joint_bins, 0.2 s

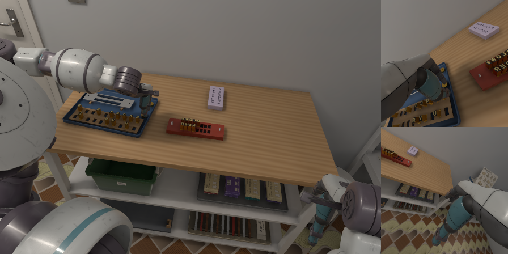R joints 15 65 64 123 81 -100 10, 469 -596 237, 0 0 -100, 100 0 0, 119, tips 21 -13 152, 30 130 154, 6 130 155. L joints 129 40 -95 116 54 -90 96, 742 92 84, 1 -1 -100, -94 -33 0, 7, tips 21 -39 153, 24 -77 155, 9 -54 93. Torso joints 303. Base. Camera 20 -418 831, 67 27 -69, 43 -90 6

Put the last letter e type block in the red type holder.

128 127 128 128 128 128 127 255 128 128 128 128 128 128 128 128 128 126 140 125 136 123 132 126 15 128 128 128 128 128 128 128 128 128 129 128 128 128
